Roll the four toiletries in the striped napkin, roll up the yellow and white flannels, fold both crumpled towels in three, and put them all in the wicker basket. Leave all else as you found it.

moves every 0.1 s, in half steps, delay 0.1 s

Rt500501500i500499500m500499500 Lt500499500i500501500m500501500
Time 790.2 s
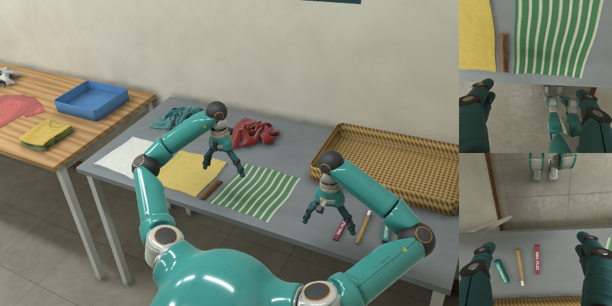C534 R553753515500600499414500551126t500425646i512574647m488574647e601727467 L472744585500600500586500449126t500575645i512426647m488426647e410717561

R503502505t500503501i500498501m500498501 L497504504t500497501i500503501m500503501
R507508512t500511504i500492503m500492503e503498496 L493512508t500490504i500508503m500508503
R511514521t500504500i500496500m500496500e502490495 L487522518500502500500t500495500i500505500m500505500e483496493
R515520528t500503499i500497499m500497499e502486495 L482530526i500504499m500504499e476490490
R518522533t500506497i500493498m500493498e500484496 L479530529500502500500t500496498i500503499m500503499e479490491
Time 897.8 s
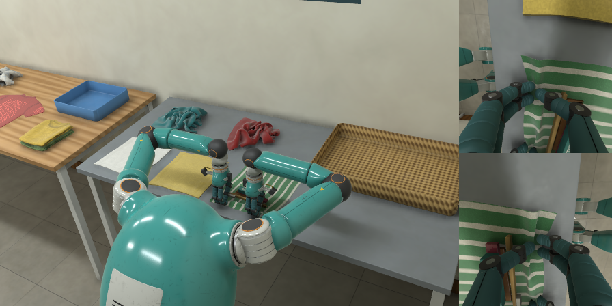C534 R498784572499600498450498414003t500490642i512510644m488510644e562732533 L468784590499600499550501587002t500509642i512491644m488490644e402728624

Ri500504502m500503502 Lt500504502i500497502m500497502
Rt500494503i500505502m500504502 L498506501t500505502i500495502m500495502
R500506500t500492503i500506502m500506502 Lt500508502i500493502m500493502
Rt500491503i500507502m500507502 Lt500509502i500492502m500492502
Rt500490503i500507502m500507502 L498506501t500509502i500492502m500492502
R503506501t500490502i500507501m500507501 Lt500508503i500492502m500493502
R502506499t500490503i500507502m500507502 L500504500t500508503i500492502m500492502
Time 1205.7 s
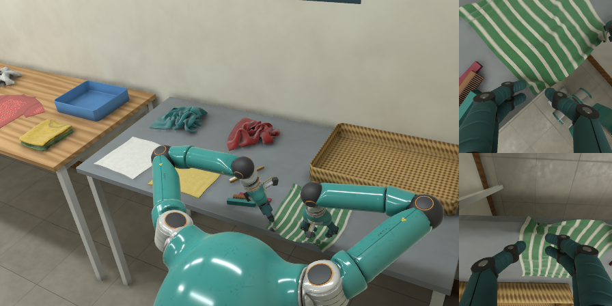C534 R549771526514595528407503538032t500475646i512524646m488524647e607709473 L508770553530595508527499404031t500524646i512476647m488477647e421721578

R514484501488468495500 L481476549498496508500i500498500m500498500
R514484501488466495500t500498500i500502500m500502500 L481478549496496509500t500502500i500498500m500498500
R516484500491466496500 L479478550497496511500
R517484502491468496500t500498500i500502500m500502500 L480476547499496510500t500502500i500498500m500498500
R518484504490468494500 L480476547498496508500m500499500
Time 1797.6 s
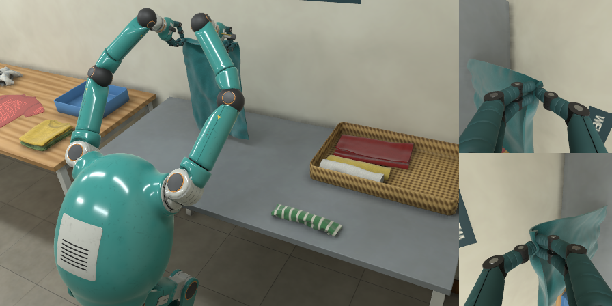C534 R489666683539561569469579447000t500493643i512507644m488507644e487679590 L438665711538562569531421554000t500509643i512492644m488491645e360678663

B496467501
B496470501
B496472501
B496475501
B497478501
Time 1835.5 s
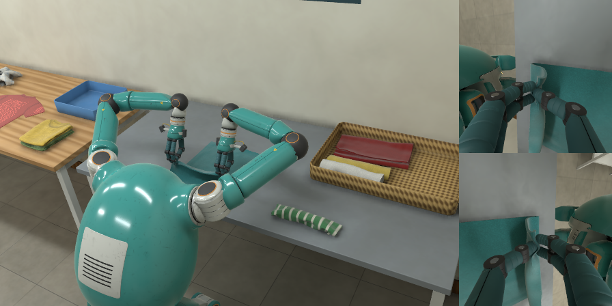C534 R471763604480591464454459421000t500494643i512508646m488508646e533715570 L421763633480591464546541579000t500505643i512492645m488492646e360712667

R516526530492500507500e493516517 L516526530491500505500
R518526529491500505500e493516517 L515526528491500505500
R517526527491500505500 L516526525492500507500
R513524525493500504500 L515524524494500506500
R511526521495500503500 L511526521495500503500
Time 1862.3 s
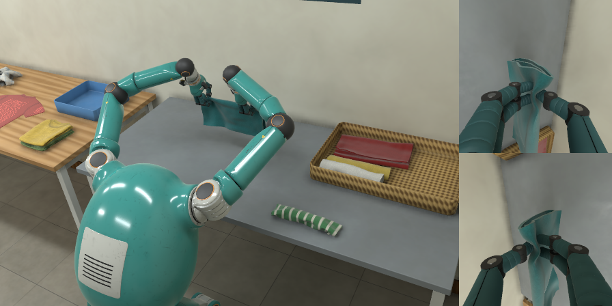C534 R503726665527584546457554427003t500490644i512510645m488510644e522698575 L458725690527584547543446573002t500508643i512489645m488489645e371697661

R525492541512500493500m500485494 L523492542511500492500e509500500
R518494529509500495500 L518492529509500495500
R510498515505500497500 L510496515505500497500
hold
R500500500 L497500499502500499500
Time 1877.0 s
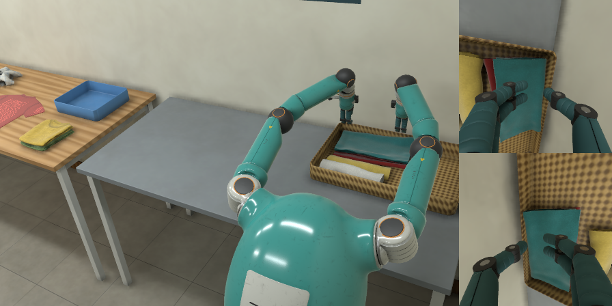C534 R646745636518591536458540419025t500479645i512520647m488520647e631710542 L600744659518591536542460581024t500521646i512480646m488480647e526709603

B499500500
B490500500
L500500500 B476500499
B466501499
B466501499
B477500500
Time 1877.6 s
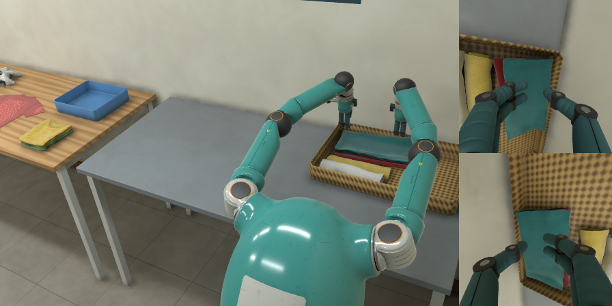C534 R641745626518591536458541419025t500479645i512520647m488520647e624710531 L595744650518591536542460581024t500521646i512480646m488480647e520709592

hold
hold
hold
hold
hold
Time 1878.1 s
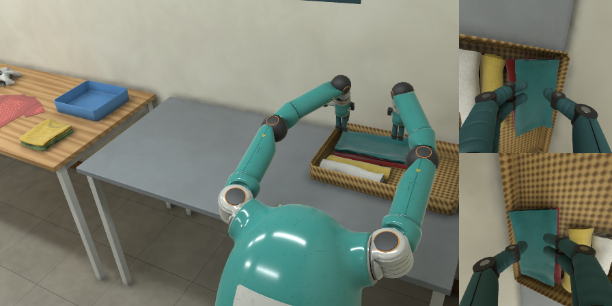C534 R639745624518592536458540419025t500479645i512520647m488520647e624710530 L594745647518592536542460581024t500521646i512480646m488480647e519709591

hold
hold
hold
hold
R484498488498500501500t500499500i500501500m500501500 L485498494498500501500
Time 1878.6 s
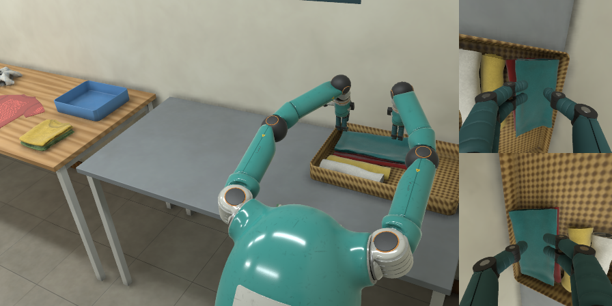C534 R639745624518591536458541419025t500479645i512520647m488520647e624710530 L593744647518591536542460581024t500521646i512480646m488480647e519709591

R469500472495500503500t500497500i500503500m500503500 L470496491
R450498454493502504500 L451492486496502502500
R436498444489502506500t500497500i500504500m500504500 L439488481493504504500
R428498439488502507500t500497500i500503500 L432486480492502502500
R428498439488502507500t500497500i500504500m500504500e520488478 L432488480492502502500
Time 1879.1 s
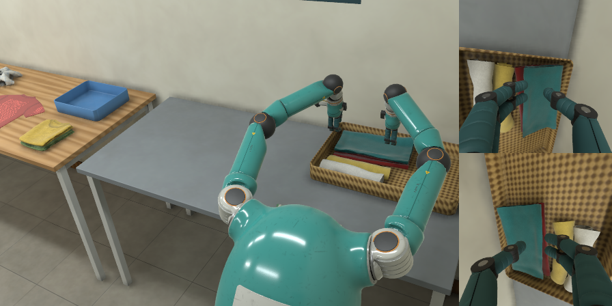C534 R627745613516594531456535417031t500475645i512524647m488523647e632708523 L582742643517593533544463582024t500521646i512480646m488480647e503707596

R430498438488502507500t500496500e515484481 L432490480491502505500
R429498436488502507500i500503500m500504500 L434488479491502505500
R428498439488502507500t500496500i500503500m500504500 L434488479493502504500
R429498441488502507500t500497500i500504500 L432488480493502504500
R427500442488502507500t500496500i500504500m500504500 L432492480493502504500
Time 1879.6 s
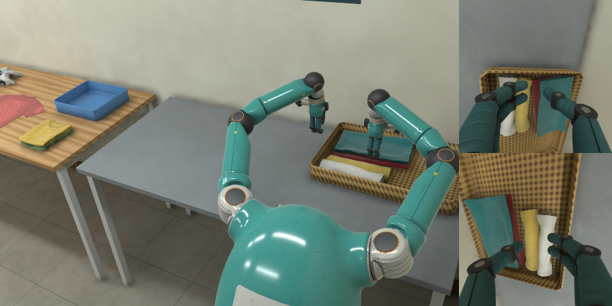C534 R608744597512597521452524415041t500470645i512528647m488529647e635705519 L564739638515595527546469583024t500521646i512480646m488480647e486705598

R427502442488502507500i500504500m500503499e496488497 L433494477493502504500
R426506443489500506500t500496500i500504499m500504499 L432496475491502505500
R427510444489500506500i500503500 L428498476491502505500
R425518450489500506500t500496500i500503500m500504500 L421504472489502506500
R425524454491500505500t500496500i500504500m500504500 L415508469489500506500
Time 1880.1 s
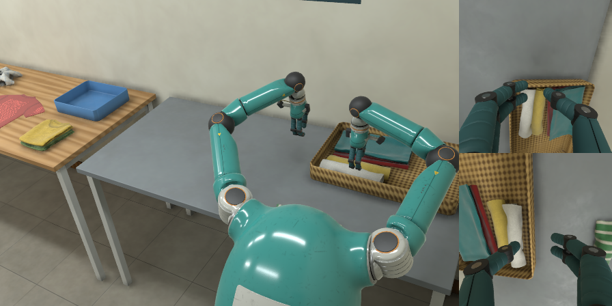C534 R588746581507599512450514414051t500466645i512533647m488533646e633704520 L544738631511597520549477584024t500521646i512480646m488480647e468705597

R424528457493500504500i500504500m500504500e483500514 L416510466489500506500
R424530457495500503500t500496500i500504500m500504500 L415514464489500506500
R424530457493500504500i500503500 L415516464489500506500
R423532460493500504500t500496500i500504500m500504500 L415516464489500506500
R423532460493500504500t500497500 L416516463488500507500
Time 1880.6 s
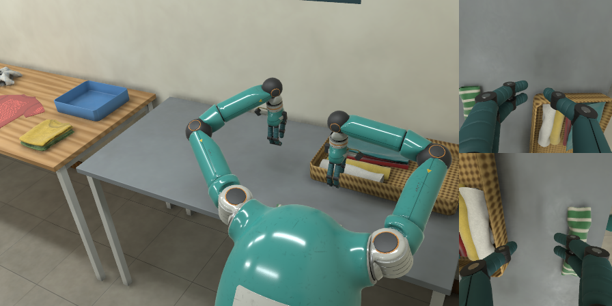C534 R567753569504600506450507414060t500461645i512538647m488538646e627705526 L521741622507599512550487586024t500521646i512480646m488480647e448708591

R423532460493500504500t500496500i500504500m500504500 L416516463488500507500
R423532460493500504500i500503500m500503500e460506526 L415516464489500506500
R426532460495500503500t500497500i500503500m500503500e461504524 L418516467489500506500
R441524466497500504500e465504519 L435512472491500505500
R458518477497500504500i500502500m500502500e475504513 L453508480494500506500
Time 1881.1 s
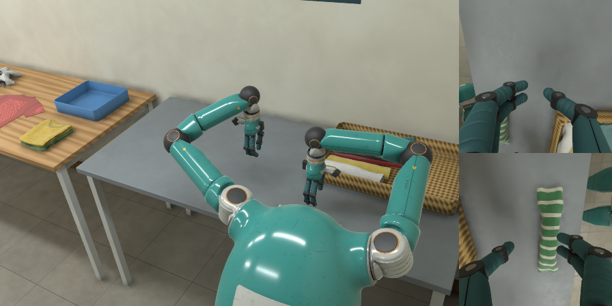C534 R546762558501600501450502414069t500456645i512543647m488542646e616707533 L499746612502600502550497586024t500521646i512480646m488480647e432710580

R480510488496500502500t500499500 L475506488
R494504497 L492502498
hold
hold
hold
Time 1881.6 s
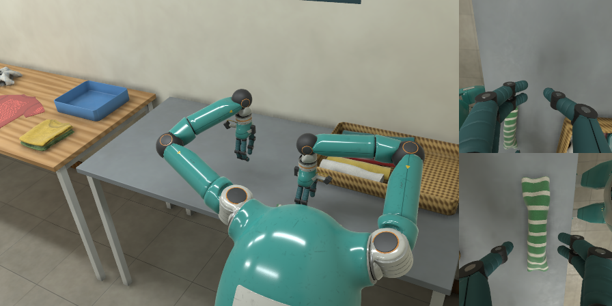C534 R542764556500600500450500414072t500455645i512544647m488544646e614707534 L494747610500600500550500587024t500521646i512480646m488480647e429710579

L500500500
R500502500
R500510500
R499520498500502500500
R499530498
R499536498500502500500
R499536498500504500500
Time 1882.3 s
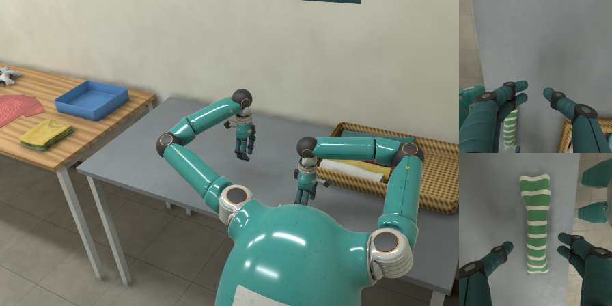C534 R542769555500600500449500414072t500455645i512544647m488544646e615711535 L494747610500600500550500587024t500521646i512480646m488480647e429710579

R497536499
R497536499500502500500
R499536498500502500500t500501500i500499500m500499500
R500534500501504502500
R499530498
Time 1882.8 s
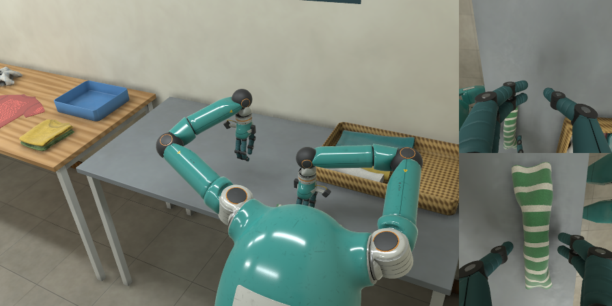C534 R542778555500600500447500415071t500455645i512544647m488544646e615716536 L494747610500600500550500587024t500521646i512480646m488480647e429710579

R499524498500502500500
R499516498e498502501
hold
hold
hold
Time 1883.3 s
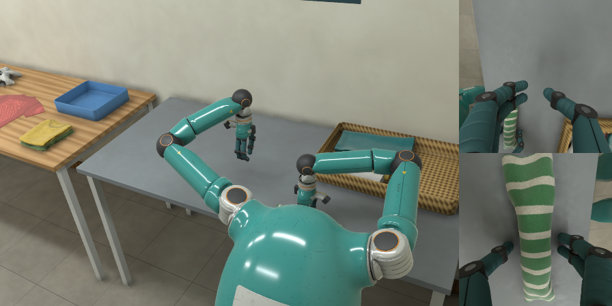C534 R542783555500600500445500416070t500456645i512543647m488543646e615718536 L494747610500600500550500587024t500521646i512480646m488480647e430710579

hold
Rt500505500i500495500m500495500
hold
Rt500505500i500495500m500495500
Rt500505500i500495500m500495500
Rt500505500i500495500m500495500
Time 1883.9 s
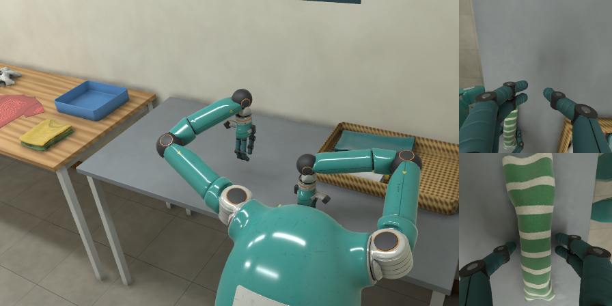C534 R542783555500600500445500416061t500461645i512539647m488539646e615718536 L494747610500600500550500587024t500521646i512480646m488480647e430710579

Rt500505500i500495500m500495500
Rt500505500i500495500m500495500
Rt500505500i500495500m500495500
Rt500505500i500495500m500495500
Rt500505500i500495500m500495500
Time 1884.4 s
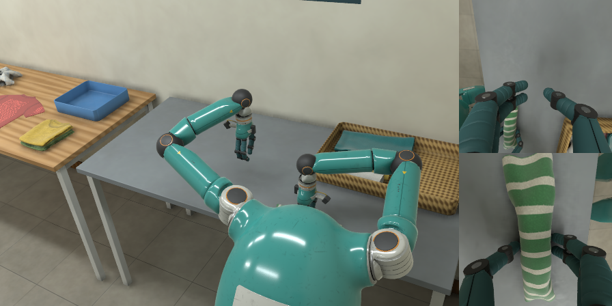C534 R542783555500600500445500416047t500468646i512532647m488532647e615718536 L494747610500600500550500587024t500521646i512480646m488480647e430710579

Rt500505500i500495500m500495500
Rt500505500i500495500m500495500
Rt500505500i500495500m500495500
Rt500505500i500495500m500495500
Rt500505500i500495500m500495500
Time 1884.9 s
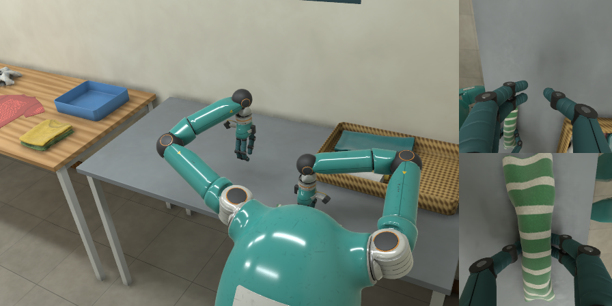C534 R542783555500600500445500416032t500475646i512525647m488525647e615718536 L494747610500600500550500587024t500521646i512480646m488480647e430710579

Rt500505500i500495500m500495500
Rt500506500i500495500m500495500
Ri500494500m500498500
Rt500502499i500493499m500499499
Rt500506498i500495499m500495499
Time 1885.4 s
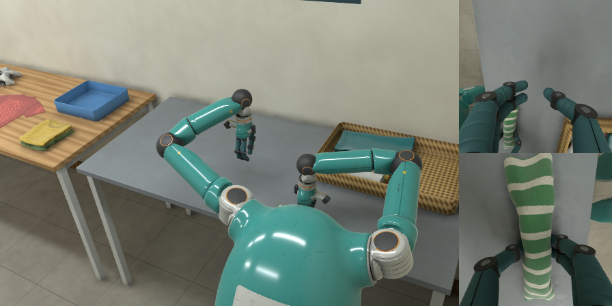C534 R542783555500600500445500416027t500478647i512521648m488522647e615717536 L494747610500600500550500587024t500521646i512480646m488480647e430710579

Rt500508497i500494497m500494498
Ri500494498
hold
hold
hold
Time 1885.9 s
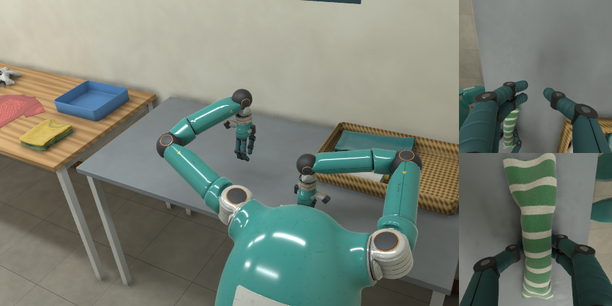C534 R542783555500600500445500416026t500478646i512521647m488522647e615717536 L494747610500600500550500587024t500521646i512480646m488480647e430710579

Ri500494498
hold
hold
hold
hold
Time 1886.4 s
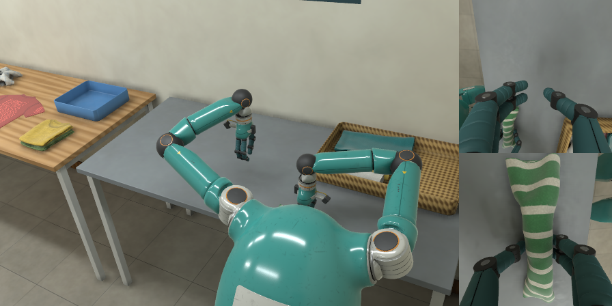C534 R542783555500600500445500416026t500478646i512521647m488521647e615717536 L494747610500600500550500587024t500521646i512480646m488480647e430710579

hold
hold
hold
hold
hold
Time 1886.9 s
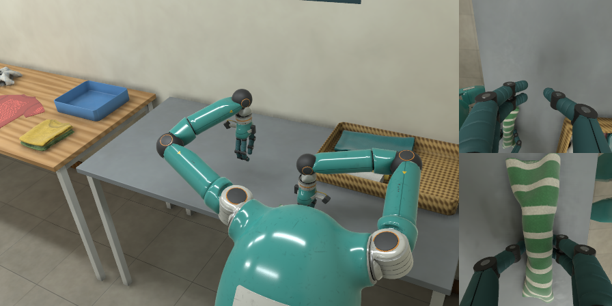C534 R542783555500600500445500416026t500478646i512521647m488521647e615717536 L494747610500600500550500587024t500521646i512480646m488480647e430710579

hold
hold
hold
hold
hold
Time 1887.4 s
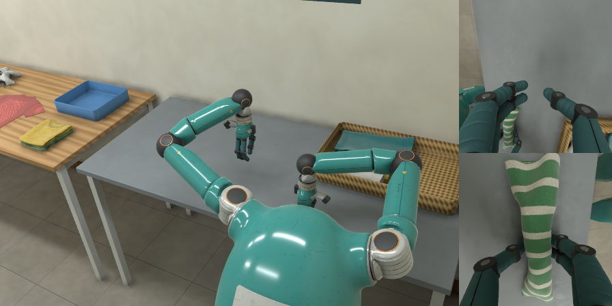C534 R542783555500600500445500416026t500479646i512521647m488522647e615717536 L494747610500600500550500587024t500521646i512480646m488480647e430710579

hold
hold
hold
hold
R501498502
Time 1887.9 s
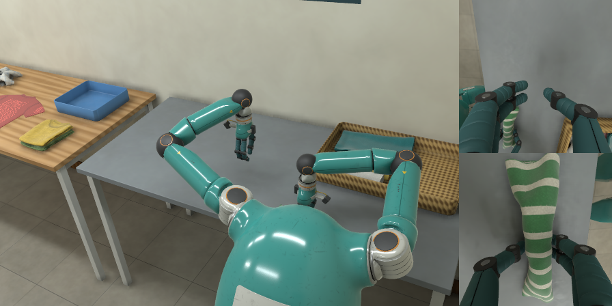C534 R542783555500600500445500416026t500479646i512521647m488522647e615717536 L494747610500600500550500587024t500521646i512480646m488480647e430710579

R501494502
R500488500
R499486498
R500484500
R500484500
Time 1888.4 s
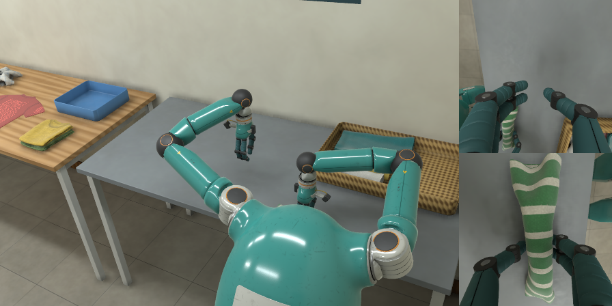C534 R542780555500600500445500416026t500479646i512521647m488522647e615716536 L494747610500600500550500587024t500521646i512480646m488480647e430710579

R498484501
R498482501
R500482500
R502484499
R500486500
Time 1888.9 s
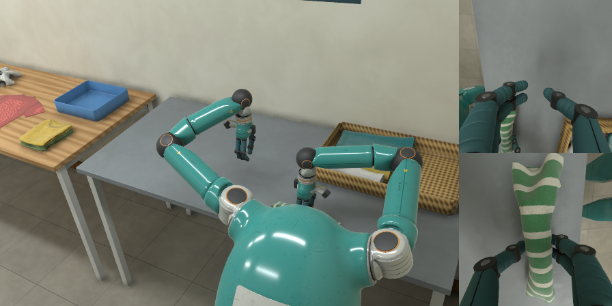C534 R542775555500600500445500416026t500479646i512521647m488522647e615714535 L494747610500600500550500587024t500521646i512480646m488480647e430710579

R500484500
R500486500
R500490500
hold
hold
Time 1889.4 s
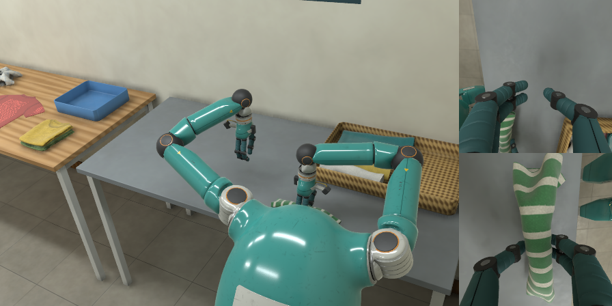C534 R542772555500600500445500416026t500479646i512521647m488522647e615712535 L494747610500600500550500587024t500521646i512480646m488480647e430710579

hold
hold
hold
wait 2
R503490501
R508480502499502498500
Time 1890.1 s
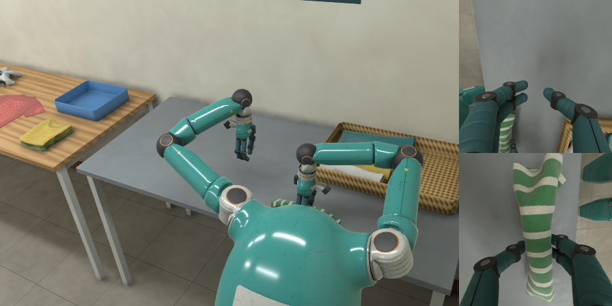C534 R542772555500600500445500416026t500479646i512521647m488522647e615712535 L494747610500600500550500587024t500521646i512480646m488480647e430710579

R511470503
R514462504500502500500e508476489
R515458503500504500500e510470485
R516456505e507474487
R516458505500502500500
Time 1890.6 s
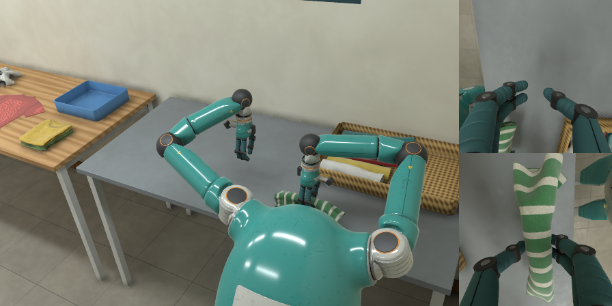C534 R546762556500600500443500418026t500479646i512521647m488522647e617706532 L494747610500600500550500587024t500521646i512480646m488480647e430710579

R519460506500504500500
R522462504
R528464505500504500500
R539466509500510500500
R549472510502516499500
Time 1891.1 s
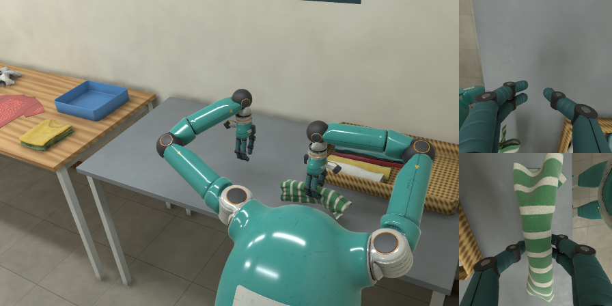C534 R553752558500600500439500421026t500479646i512521647m488522647e621702528 L494747610500600500550500587024t500521646i512480646m488480647e430710579

R558480510500518500500
R564486509500520500500
R567492509499520498500e542498468
R567494509499520498500e539496467
R567494509500520500500e537500468
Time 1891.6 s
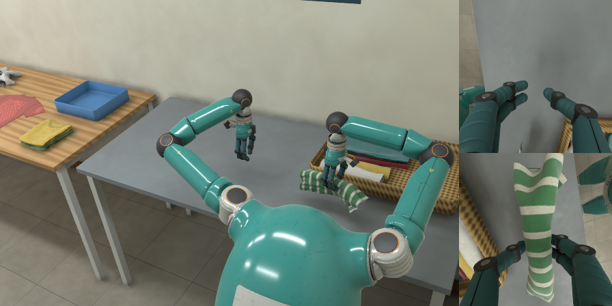C534 R570748560501600500426500433026t500479646i512521647m488522647e632702520 L494746610500600500550500587024t500521646i512480646m488480647e429710579

R567494509500520500500e537506468
R567494509500518500500e533504468
R565494510500518500500
R566494512502520499500
R567496511502520499500
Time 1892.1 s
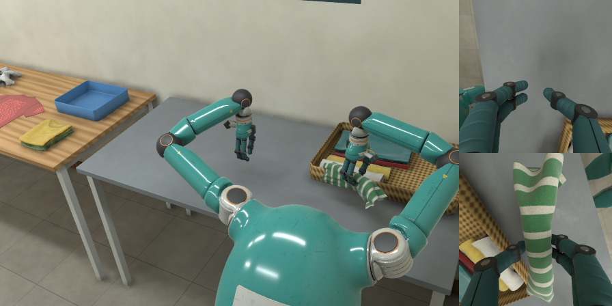C534 R588747563500600500415500448026t500479646i512521647m488522647e641703512 L494747610500600500550500587024t500521646i512480646m488480647e429710579

R567494509500520500500
R567494509499520498500
R565494510499520498500
R565494510500520500500e516498475
R567494511500520500500
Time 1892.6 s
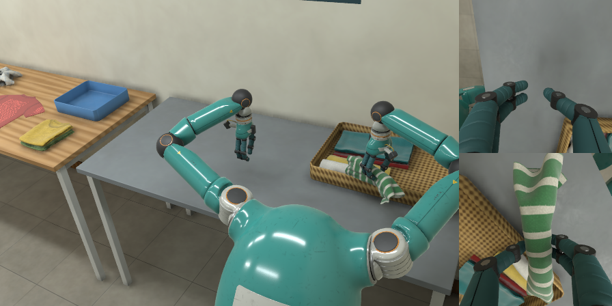C534 R606745566501600499406500465026t500479646i512521647m488522647e647704505 L494747610500600500550500587024t500521646i512480646m488480647e429710579

R567496514502518499500
R563500516502520499500
R560498515500522500500
R559500516500524500500
R558502519502522499500
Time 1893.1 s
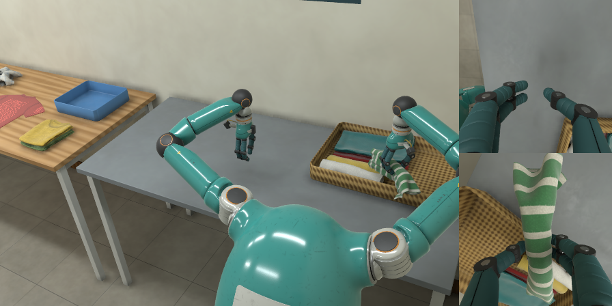C534 R623745570500600500401500484026t500479646i512521647m488522647e649706502 L494747610500600500550500587024t500521646i512480646m488480647e429710579

R556502520502522499500
R556502520500524500500
R556504520500524500500e497498506
R557504521500524500500
R557502521502524499500
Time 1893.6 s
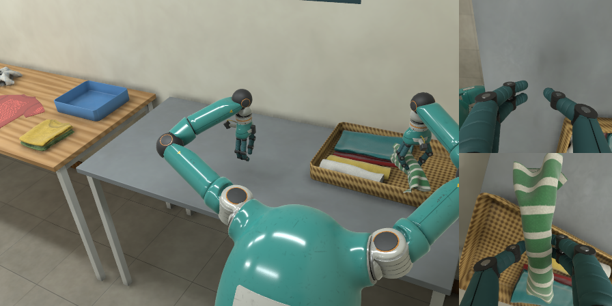C534 R638746575500600500400500506026t500479646i512521647m488522647e649706503 L494746610500600500550500587024t500521646i512480646m488480647e430710579

R556504520502522499500
R556502520502522499500
R557502521500524500500
R557504521500524500500
R557504521501524497500
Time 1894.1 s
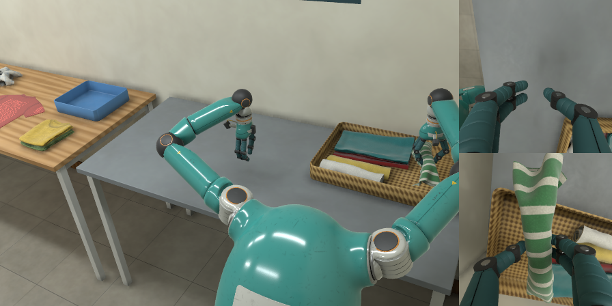C534 R654747580500600500404500527026t500479646i512521647m488522647e646708508 L494747610500600500550500587024t500521646i512480646m488480647e429710579

R556504520501522497500
R552506520502522499500
R544512517500522500500
R540518515500520500500
R533524514502512499500
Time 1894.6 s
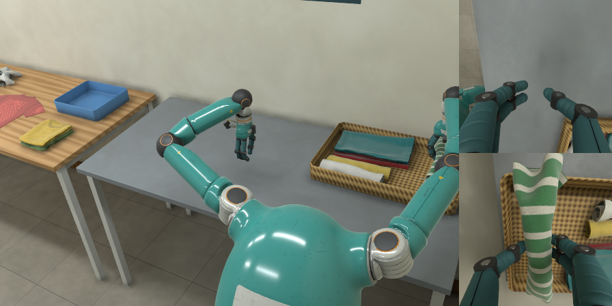C534 R667750585500600500411500546025t500479646i512521647m488522647e638710518 L494747610500600500550500587024t500521646i512480646m488480647e430710579

R527530513501506497500
R520534507499504498500
R513536507
R510538506502502499500
R508538507502502499500
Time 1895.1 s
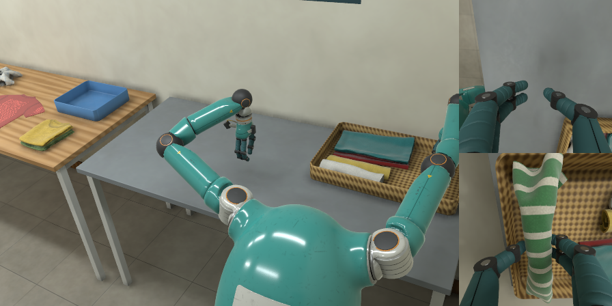C534 R672760587501600500413501550025t500479646i512521647m488522647e635715523 L494747610500600500550500587024t500521646i512480646m488480647e430710579

R509530504500502500500
R505522504500502500500
hold
R502502499
hold
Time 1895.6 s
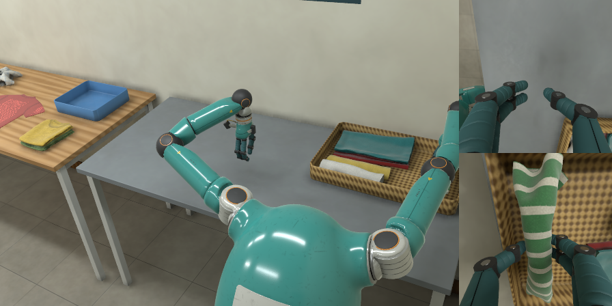C534 R673764588501600500414501551025t500479646i512521647m488522647e635718524 L494747610500600500550500587024t500521646i512480646m488480647e429710579

hold
hold
hold
hold
hold
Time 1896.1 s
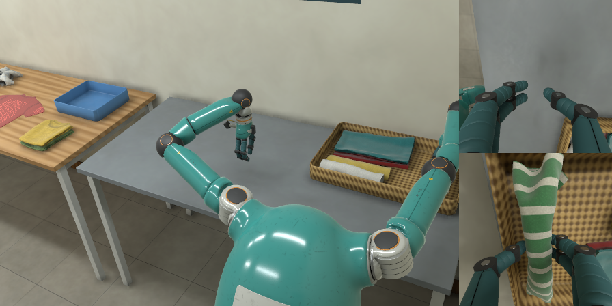C534 R673764588501600500414501551025t500479646i512521647m488522647e635718524 L494747610500600500550500587024t500521646i512480646m488480647e429710579

hold
hold
hold
hold
hold
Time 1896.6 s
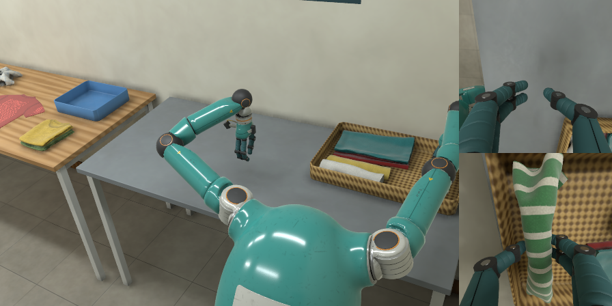C534 R673764588501600500414501551025t500479646i512521647m488522647e635718524 L494747610500600500550500587024t500521646i512480646m488480647e429710579

hold
R498504501
R496510502
R497516504
R497518504499500503500
R496520505
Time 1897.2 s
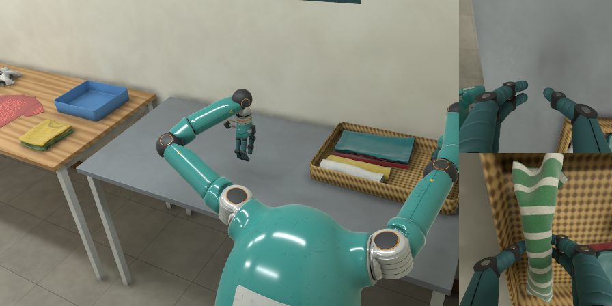C534 R672767588500600500414500551025t500479646i512521647m488522647e635719524 L494747610500600500550500587024t500521646i512480646m488480647e430710579

R491518505
R491516505
R491516505
R489516508
R489516508
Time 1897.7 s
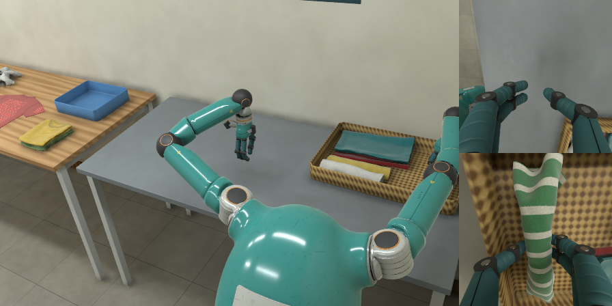C534 R670772590500600500414500551025t500479646i512521647m488522647e636722523 L494747610500600500550500587024t500521646i512480646m488480647e429710579

R486514508
R488514507
R488514507
R486514508e502500499
R486514508
